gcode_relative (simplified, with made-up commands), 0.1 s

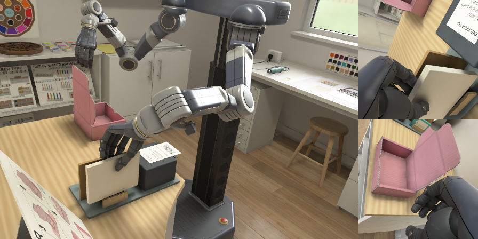R 441 -284 1013, 6 -3 -100, 48 87 0, 21, tips 15 29 124, 21 65 125, 4 65 125, -12 65 122, -27 68 109. L 633 333 946, 42 -5 -91, 12 99 1, 7, tips 16 -36 124, 20 -58 125, 4 -57 125, -13 -55 122, -27 -55 109. Base. Camera 933 900 1389, -59 -68 -43, -78 61 10

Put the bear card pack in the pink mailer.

T1 G91 G1 X0.0 Y0.0 Z0.0 A0.0 B0.0 C0.0 S20.3
T2 G91 G1 X-2.7 Y-0.2 Z16.4 A0.0 B0.0 C0.0 S0.0
